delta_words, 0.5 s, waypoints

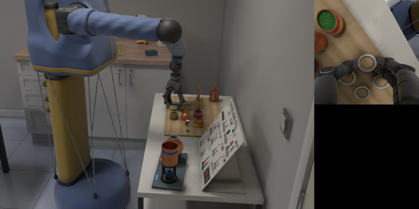R 122 960 1988, 0 100 1, -72 0 69, 47, tips 0 -36 177, 15 35 178, -15 34 178. Base. Camera 994, 1 43 90, 100 -2 0

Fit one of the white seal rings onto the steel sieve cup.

R left 2 up 67 near 32 cw 1 close 15t500504499i500498500m500497499 B500500500
